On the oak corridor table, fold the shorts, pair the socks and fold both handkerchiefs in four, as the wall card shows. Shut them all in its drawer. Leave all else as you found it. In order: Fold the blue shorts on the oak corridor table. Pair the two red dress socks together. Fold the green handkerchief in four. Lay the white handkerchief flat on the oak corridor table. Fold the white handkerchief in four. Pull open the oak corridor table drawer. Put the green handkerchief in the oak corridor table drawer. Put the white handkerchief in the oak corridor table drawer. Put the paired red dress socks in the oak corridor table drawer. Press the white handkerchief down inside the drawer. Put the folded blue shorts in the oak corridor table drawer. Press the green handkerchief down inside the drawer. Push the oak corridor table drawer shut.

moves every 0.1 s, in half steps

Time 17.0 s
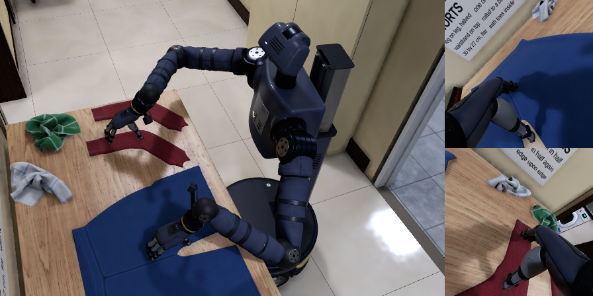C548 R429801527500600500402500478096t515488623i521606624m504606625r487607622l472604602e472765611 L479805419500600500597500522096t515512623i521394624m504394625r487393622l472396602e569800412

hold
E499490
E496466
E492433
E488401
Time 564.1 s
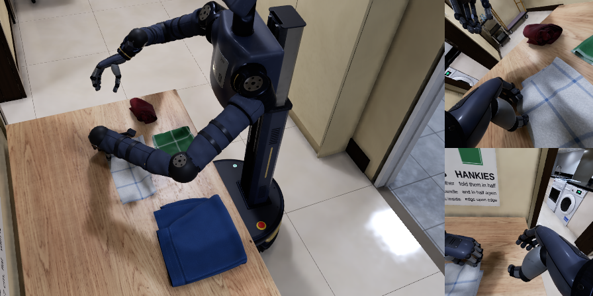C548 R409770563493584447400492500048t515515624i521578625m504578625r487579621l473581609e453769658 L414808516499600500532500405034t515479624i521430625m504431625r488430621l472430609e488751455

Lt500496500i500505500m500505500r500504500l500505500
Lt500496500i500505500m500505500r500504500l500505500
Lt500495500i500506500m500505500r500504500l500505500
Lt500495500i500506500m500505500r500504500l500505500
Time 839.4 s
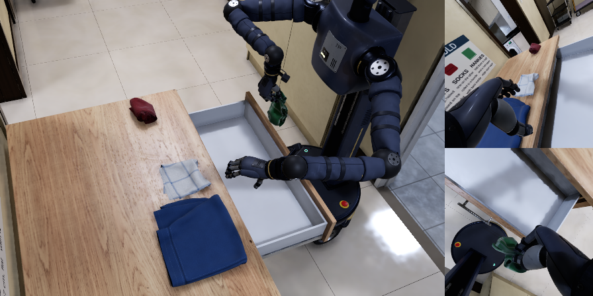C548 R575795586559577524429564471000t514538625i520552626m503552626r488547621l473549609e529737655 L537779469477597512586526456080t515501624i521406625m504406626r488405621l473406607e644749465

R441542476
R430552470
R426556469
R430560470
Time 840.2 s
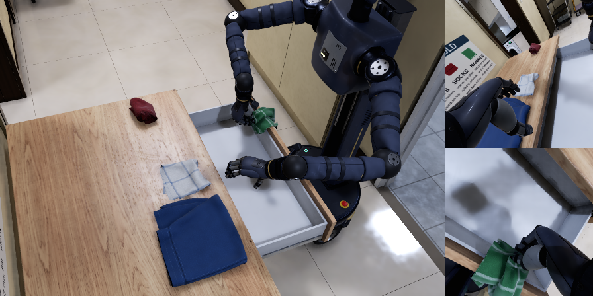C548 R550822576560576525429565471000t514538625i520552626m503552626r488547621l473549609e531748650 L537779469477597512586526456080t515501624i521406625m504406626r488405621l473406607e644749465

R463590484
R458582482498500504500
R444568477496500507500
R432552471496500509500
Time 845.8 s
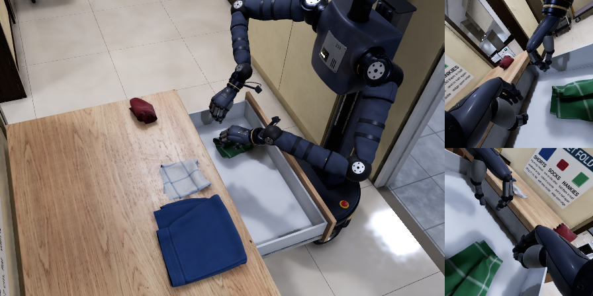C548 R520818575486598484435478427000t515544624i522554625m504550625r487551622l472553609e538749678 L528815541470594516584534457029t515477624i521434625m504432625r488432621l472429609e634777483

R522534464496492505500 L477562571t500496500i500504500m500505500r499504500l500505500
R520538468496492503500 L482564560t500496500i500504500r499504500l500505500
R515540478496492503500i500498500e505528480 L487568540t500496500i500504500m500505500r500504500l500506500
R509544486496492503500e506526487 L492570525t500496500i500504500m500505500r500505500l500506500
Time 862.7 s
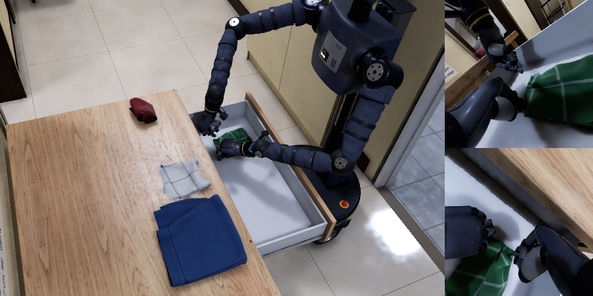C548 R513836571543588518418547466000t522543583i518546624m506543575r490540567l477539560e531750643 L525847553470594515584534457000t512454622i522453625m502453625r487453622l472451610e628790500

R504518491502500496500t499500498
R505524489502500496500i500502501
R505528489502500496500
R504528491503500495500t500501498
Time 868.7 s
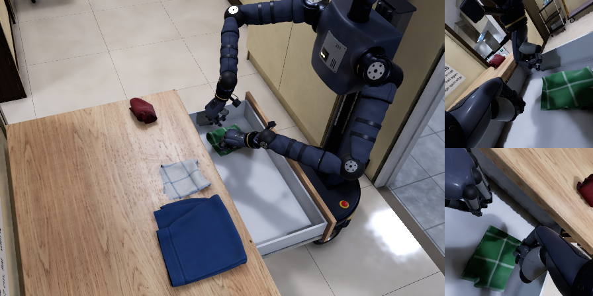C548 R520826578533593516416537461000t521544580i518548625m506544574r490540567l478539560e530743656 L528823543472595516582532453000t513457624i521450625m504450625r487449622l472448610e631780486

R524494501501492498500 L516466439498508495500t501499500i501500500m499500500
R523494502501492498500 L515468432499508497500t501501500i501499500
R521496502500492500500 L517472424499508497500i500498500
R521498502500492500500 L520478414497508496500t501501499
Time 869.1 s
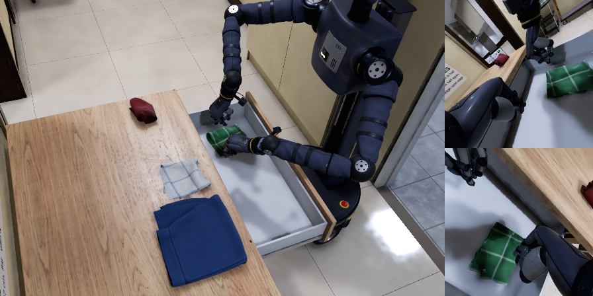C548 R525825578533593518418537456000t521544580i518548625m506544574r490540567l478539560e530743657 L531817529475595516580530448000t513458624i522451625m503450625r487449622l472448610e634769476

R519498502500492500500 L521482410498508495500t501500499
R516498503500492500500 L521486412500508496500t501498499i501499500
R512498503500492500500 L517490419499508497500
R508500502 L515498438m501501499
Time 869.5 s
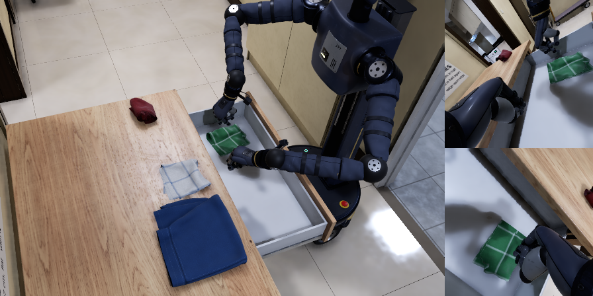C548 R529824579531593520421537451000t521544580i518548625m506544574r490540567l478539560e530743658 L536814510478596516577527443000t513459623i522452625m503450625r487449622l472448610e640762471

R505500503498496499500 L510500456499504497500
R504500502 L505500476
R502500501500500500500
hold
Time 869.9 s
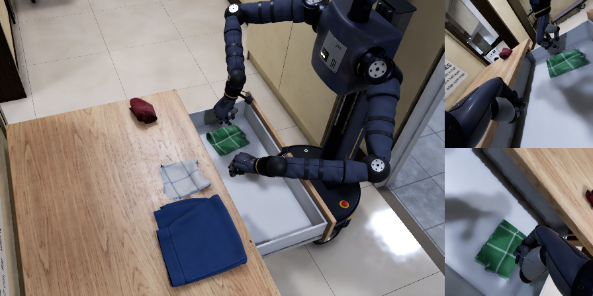C548 R529824579531593520422537450000t521544580i518548625m506544574r490540567l478539560e530743659 L537814504480597516577526441000t513458623i522452625m504450625r487449622l472448610e641762470

R500500500 Lt501498499
R500502500
R504512502502502496500
R507526504504506491500 Li500497501
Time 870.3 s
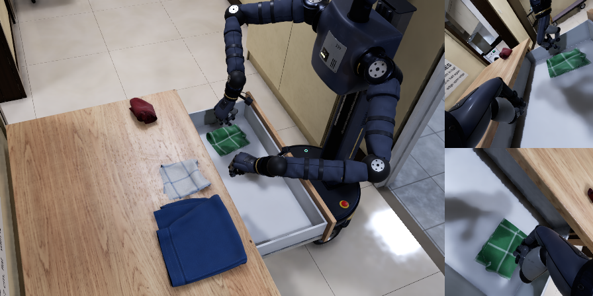C548 R530826579533592520422539451000t521544580i518548625m506544574r490540567l478539560e531744658 L537814504480597516577526441000t513459623i522452625m504450625r487449622l472448610e641762470

R512538503508508488500 Lm500501500
R513546504509510486500e503520479
R516550503507512486500e504522478
R518550504507514486500
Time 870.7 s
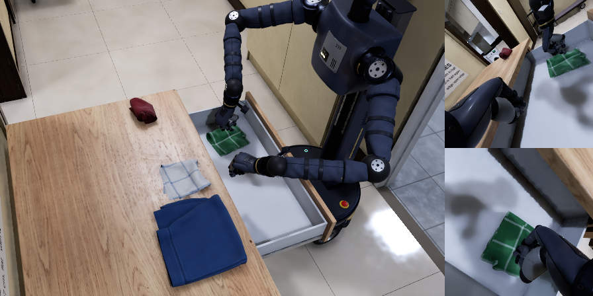C548 R533836580544587522423550460000t521544580i518548625m506544574r490540567l478539560e531748654 L537814504480597516577526441000t513458623i522450625m504450625r487449622l472448610e641762470

R520544505506512487500
R515536505505510489500
R512528503504508493500 Li500499500
R512520503503506495500
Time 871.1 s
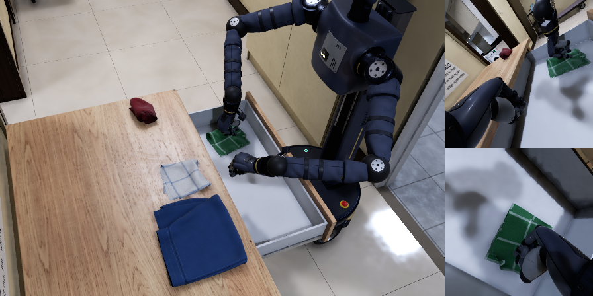C548 R537843581552582522424557467000t521544580i518548625m506544574r490540567l478539560e533753652 L537814504480597516577526441000t513458623i522451625m504450625r487449622l472448610e641762470

R518516500502504496500
R528514498502502496500
R533510496502500496500
R531504495
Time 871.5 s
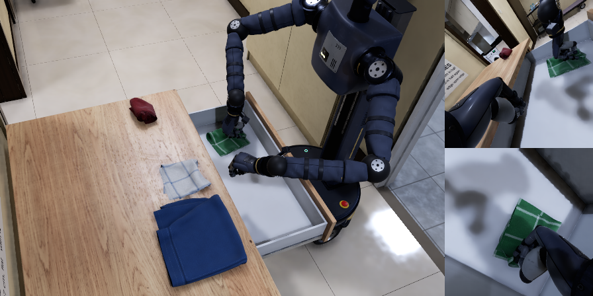C548 R543845580555581522426559469000t521544580i518548625m506544574r490540567l478539560e534756651 L537814504480597516577526441000t513459623i522452625m504450625r487449622l472448610e641762470

R529500494501500498500
R531500495
R532500493501500498500
R531502495502500496500e501502489
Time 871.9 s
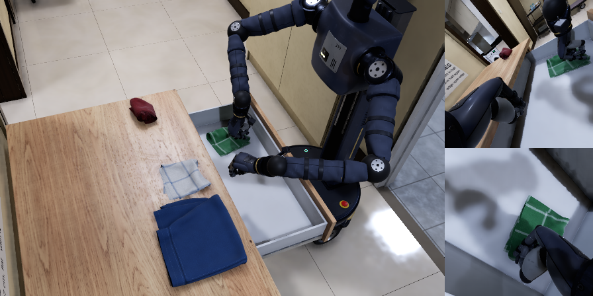C548 R549846579556580523426560469000t521544580i518548625m506544574r490540567l478539560e534757650 L537814504480597516577526441000t513459623i522452625m504450625r487449622l472448610e641762470

R529502494 Li501498500
R528498493501500498500
R524490496
R516480499
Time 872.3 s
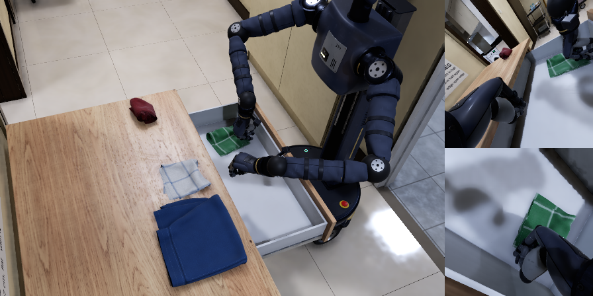C548 R555844578557579523427561470000t521544580i518548625m506544574r490540567l478539560e535758648 L537814504480597516577526441000t513459623i522452625m504450625r487449622l472448610e641762470

R504470502499500502500
R495462506498500504500
R486452511497498505500
R480446515496496507500
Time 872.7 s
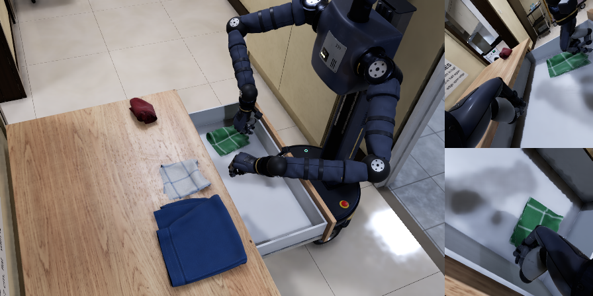C548 R553836580554581523425558468000t521544580i518548625m506544574r490540567l478539560e533754651 L537814504480597516577526441000t513459623i522452625m504450625r487449622l472448610e641762470

R475446519494494513500e489460532
R471450524492490516500e490458539 Li501497500
R465454530492488516500
R462458533492490516500
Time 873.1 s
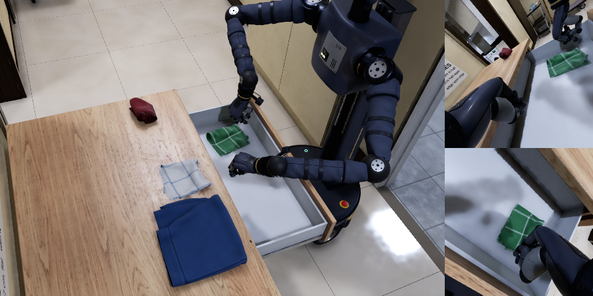C548 R546825585542588521422547460000t521544580i518548625m506544574r490540567l478539560e531746660 L537814504480597516577526441000t513459623i523452625m504450625r487449622l472448610e641762470

R461464530493490514500 Lt500498499
R464472529494490513500
R469482523495494511500
R478490518496496507500
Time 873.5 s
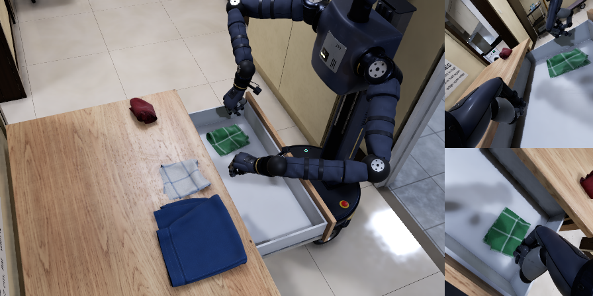C548 R539820591533592519420538454000t521544580i518548625m506544574r490540567l478539560e532741669 L537814504480597516577526441000t513459623i523452625m504450625r487449622l472448610e641762470

R488494510
hold
hold
hold
R493480488497498505500 L502488496t501501500i500494501m500498500r500497501l499497500
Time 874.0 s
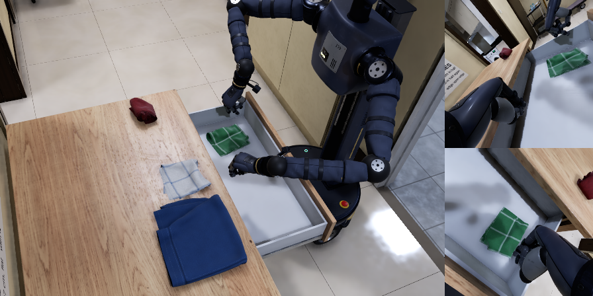C548 R538820591532593519420538453000t521544580i518548625m506544574r490540567l478539560e533740671 L537814504480597516577526441000t513459623i523452625m504450625r487449622l472448610e641762470

R485456475493496510500e493476492 L504476491500498500500t500515502i502480504m500486502r500487502l498488502
R476436462491496514500 L506466487t500529502i502468503m499475502r500477501l499473501
R472428453489496517500 L508462484500496500500t501531501i502466501m500474500r500474500l501472499
R466432446489494519500 L507460481i500478498r501483499l502480498
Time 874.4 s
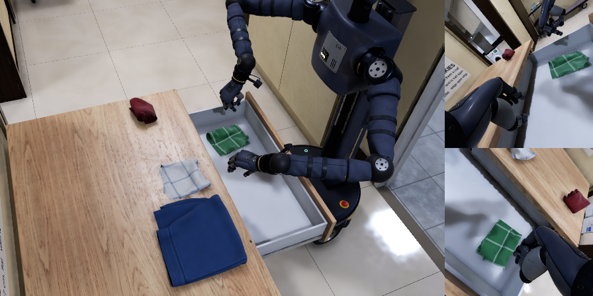C548 R532808584523596514418527449000t521544580i518548625m506544574r490540567l478539560e531735668 L538807502479597516578526443042t513483625i524425630m503427627r487427623l471423611e643759469

R463442444487492518500 L506462483500498500500t501509499i498488497m501488498r501490499l501490498
R459456442488492516500 L507466481500496500500i498496497r500494499
R457468441488492516500e493486465 L505470480t501500500i498499499
R453474437488492516500 L499470475500496500500m500499500
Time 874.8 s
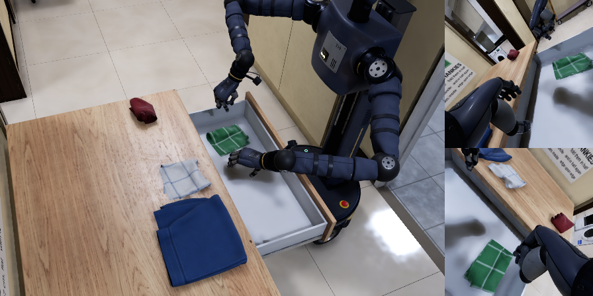C548 R523798571510599507419512442000t521544580i518548625m506544574r490540567l478539560e529731662 L539800498479597515579526444062t514492624i522415626m504416625r488416622l472413609e645755467

R448478433488492516500 L491468469
R446482429489492514500 L484470465500498500500t501499500i499501499
R443484430489492514500 L477474464500496500500
R441488429487490514500e498506454 L471478464t500499500
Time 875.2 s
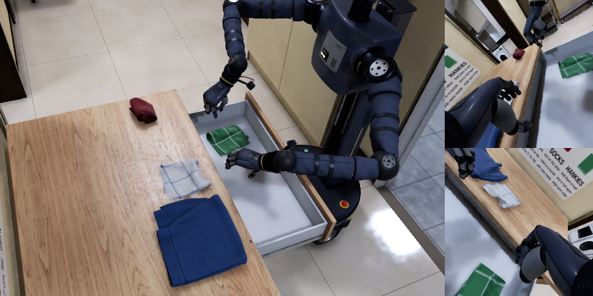C548 R511794556499600499422498437000t521544580i518548625m506544574r490540567l478539560e528731652 L536794490478597514580526446061t515491624i521416625m504416625r487415622l472413609e643753466

R441492429486490515500e499504453 L469482463500496500500
R441496429489490514500 L466490465e465494503
R440500431490492511500 L463496466
R439504433492492507500 L455498465
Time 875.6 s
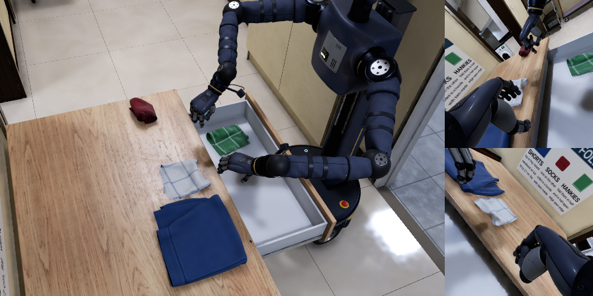C548 R498792541490599491428486432000t521544580i518548625m506544574r490540567l478539560e528732641 L529791483478597514581526448060t515491624i521416625m504416625r487415622l472413609e636752467

R441506433492492507500 L451500463
R445508440495492506500 L448498466
R452510448496494505500 L452498470
R463510462496494505500 L462498477
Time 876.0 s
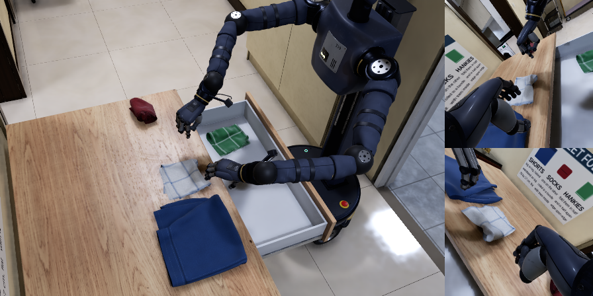C548 R486794527487598486432481429000t521544580i518548625m506544574r490540567l478539560e530735628 L518791475478597515581526448060t515491624i521416625m504416625r487415622l472413609e623753471

R475508474e510504469 L474500485
R488504488e505498480 L486500493
hold
hold
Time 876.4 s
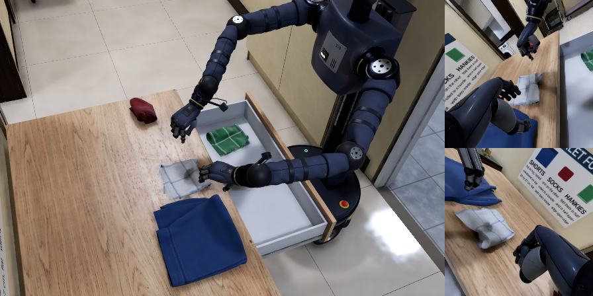C548 R483795524486598485434480428000t521544580i518548625m506544574r490540567l478539560e531736623 L514791473478597514581526448060t515491624i521416625m504416625r487415622l472413609e618752473

R499500502
hold
hold
Rt500500507i499509502m500500504
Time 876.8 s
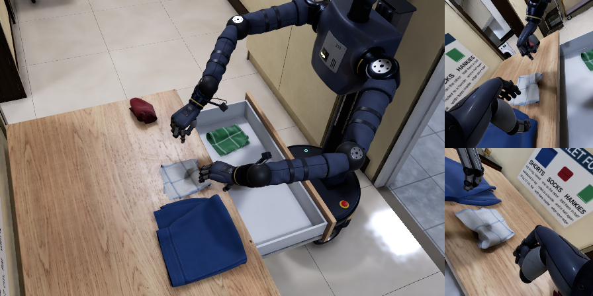C548 R483795524486598485434479428000t521544580i518548625m506544574r490540567l478539560e531736623 L514791473478597514581526448060t515491624i521416625m504416625r487415622l472413609e618752473

Rt498492528i499528504m499504521r500498512l501498505
Rt496469542i501541503m498526543r498511539l500500526
Rt495447533i503549498m499552544r496547553l497525546
Rt496453515i502531497m499551527r496564540l493559538
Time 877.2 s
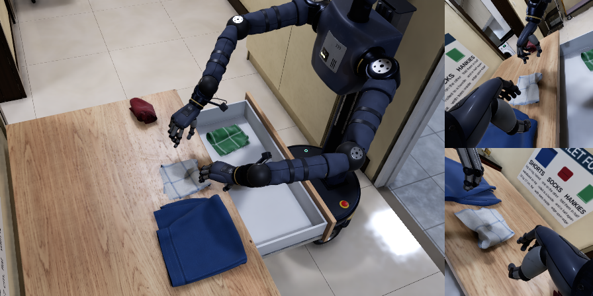C548 R483795524486598485434479428065t516506624i519592628m504579623r487565617l476549600e531736623 L514791473478597514581526448060t515491624i521416625m504416625r487415622l472413609e618752473

Rt499475502i502516497m500533508r500547516l494562515
Rt500491499i502510497m500515500r501521500l498537497
Rt500496499m500509500r501511498l501513495
Ri501506498m500506500
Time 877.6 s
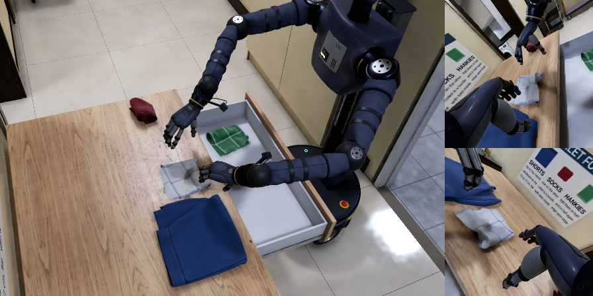C548 R483795524486598485434479428096t515489623i521603625m504604626r488604622l472601604e531736623 L514791473478597514581526448060t515491624i521416625m504416625r487415622l472413609e618752473

hold
Rl500502499
hold
hold
Rl499501500
hold
Rl500501500
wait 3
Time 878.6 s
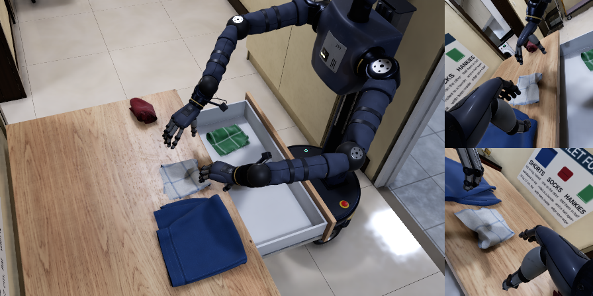C548 R483795524486598485434479428096t515488623i521604625m504606626r488607622l472604602e531736623 L514791473478597514581526448060t515491624i521416625m504416625r487415622l472413609e618752473

hold
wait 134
L480500504499492502500t500493500i500507500m500506500r500506500l500507500
L456500508500484504500t500487500i500513500m500512500r500512500l500513500
L438500512502476505500t500488500i500512500m500512500r500512500l500512500
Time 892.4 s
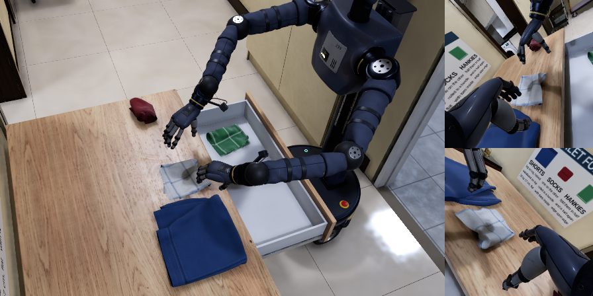C548 R483795524486598485434479428096t515488623i521604625m504606626r488607622l472604602e531736623 L510791474476596513584527453048t515485624i521422625m504422625r487421622l472421609e616752475

L429502512502472505500t500499500i500500501m499500500r500505500l500504500
L429502512501470507500t501493499i500503500m500501500r500504500l500503500
L435504510500470509500t500499500m500504500
L442508510498468508500t500497500i500505500m500505500e472496517
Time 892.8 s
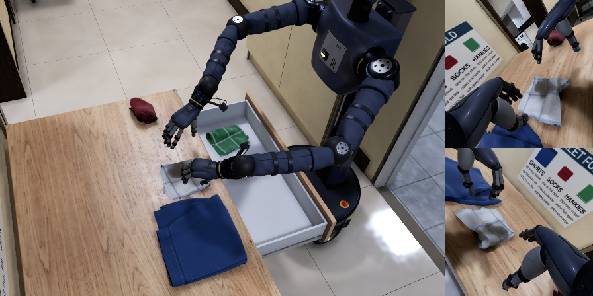C548 R483795524486598485434479428096t515488623i521604625m504606626r488607622l472604602e531736623 L495792476470595509590532471035t515477624i521428625m504427625r487429622l472427609e608753480

L446508509499468506500t500499500i500501500m500501500e474494516
L452508508501468507500t501486497i500507499m500502499e476496517
L458512508501470507500t500498500i500501500m500501500
L466514506500470509500t500496500i500503500m500503500
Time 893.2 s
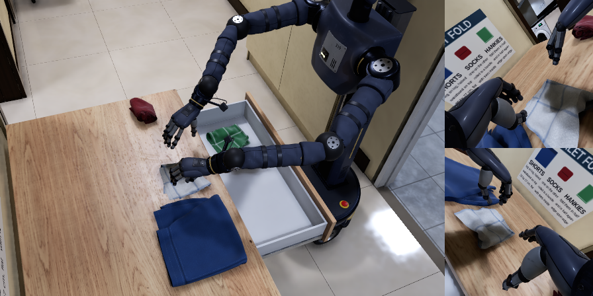C548 R483795524486598485434479428096t515488623i521604625m504606626r488607622l472604602e531736623 L485794478464593501593536493023t516470623i521434625m504430625r487430622l472428609e603752484

L472516507500470509500t499506502i500497501m500500501
L481518506501470507500
L486518506501470507500
L493524501499476506500
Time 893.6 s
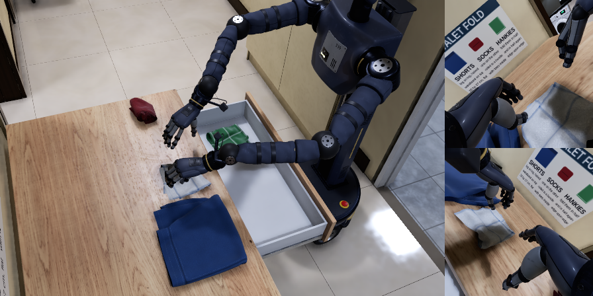C548 R483795524486598485434479428096t515488623i521604625m504606626r488607622l472604602e531736623 L480798479460591494590541513030t515475625i521431626m504430626r487430622l472428609e601755487

L497528501500484504500
L501530498
L500528500
L500522500
